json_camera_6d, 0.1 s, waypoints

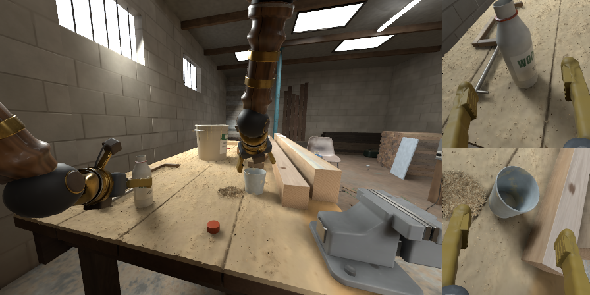R 117 55 524, 21 54 81, 96 -27 -7, 100. L -256 95 413, -11 19 98, 99 -1 11, 100. Camera 278, 1 -99 -16
{"right": {"position": [0.117, 0.055, 0.524], "rotation": [-0.177, -0.796, 0.579, 0.961, -0.267, -0.073], "gripper": 0.100}, "left": {"position": [-0.256, 0.095, 0.413], "rotation": [-0.032, -0.982, 0.185, 0.994, -0.012, 0.110], "gripper": 0.100}}

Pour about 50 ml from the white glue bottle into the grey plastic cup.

{"right": {"position": [0.112, 0.069, 0.540], "rotation": [0.056, -0.869, 0.491, 0.972, -0.065, -0.227], "gripper": 0.100}, "left": {"position": [-0.257, 0.095, 0.412], "rotation": [-0.034, -0.981, 0.189, 0.994, -0.014, 0.104], "gripper": 0.100}}
